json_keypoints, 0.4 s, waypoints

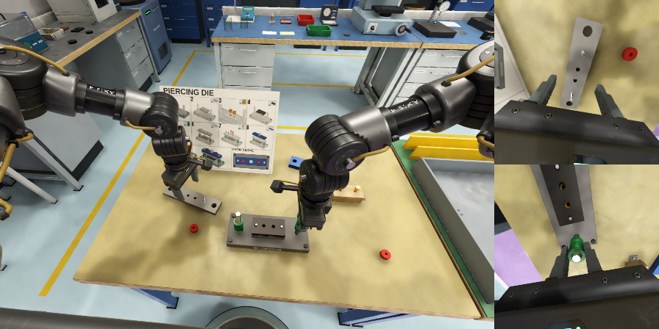R 395 -124 98, 0 0 -100, 100 0 0, 27. L 500 228 69, 0 0 -100, -95 32 0, 74. Base. Camera 128 6 630, 66 5 -75, 8 -100 0
{"right": {"points": [395.0, -124.2, 218.2, 371.1, -124.4, 98.2, 418.6, -124.3, 98.2]}, "left": {"points": [499.6, 227.5, 188.9, 455.5, 242.6, 68.8, 544.3, 213.1, 69.0]}, "base": [0.0, 0.0, 0.000]}

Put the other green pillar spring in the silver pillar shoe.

{"right": {"points": [394.4, -124.8, 184.0, 384.6, -124.8, 64.0, 404.6, -124.8, 64.0]}, "left": {"points": [499.5, 227.3, 189.0, 455.4, 242.5, 68.9, 544.2, 212.9, 69.0]}}
